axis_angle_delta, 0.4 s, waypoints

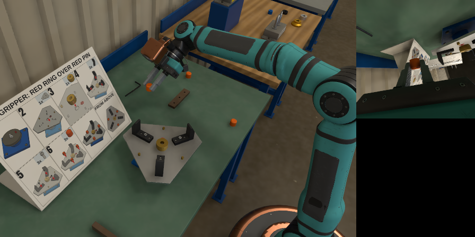R 713 270 129, -14 79 -60, -98 -18 -1, 23. Base. Camera 5 715 832, 53 -45 -72, -57 -82 8

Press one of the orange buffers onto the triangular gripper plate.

position: -12.3 1.5 2.1; rotation: -0.54 0.82 -0.21 0.3; gripper: 0.0
base: 0.0 0.0 0.0
